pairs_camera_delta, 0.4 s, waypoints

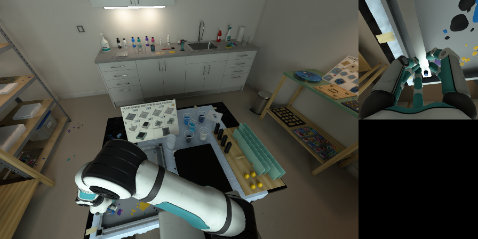R -392 464 744, -10 64 76, 53 68 -50, 18, tips 0 -9 147, 31 -3 145, 22 22 145, -6 8 148, -4 -1 144. Base. Camera 914, 0 -72 -70

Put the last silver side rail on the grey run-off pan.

position x=+0 y=+2 z=+2 rotation rx=-0.1 ry=-0.6 rz=-0.4 grip=-2 thumb thumb_x=+0 thumb_y=+26 thumb_z=-19 index index_x=-35 index_y=+4 index_z=-20 middle middle_x=-24 middle_y=-24 middle_z=-19 ring ring_x=+23 ring_y=-30 ring_z=-33 little little_x=+29 little_y=+8 little_z=-28
